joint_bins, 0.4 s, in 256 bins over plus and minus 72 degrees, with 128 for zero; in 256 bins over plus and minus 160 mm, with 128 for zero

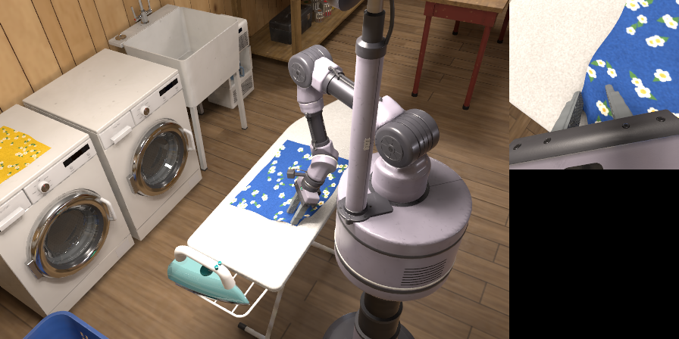R joints -26 74 124 -28 -43 -16, 279 232 897, 0 43 -90, 100 -2 0, 42. Torso joints 385. Camera -761 487 2137, 72 -10 -68, -21 -97 -8

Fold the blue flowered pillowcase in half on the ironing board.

128 128 128 128 128 128 52 128
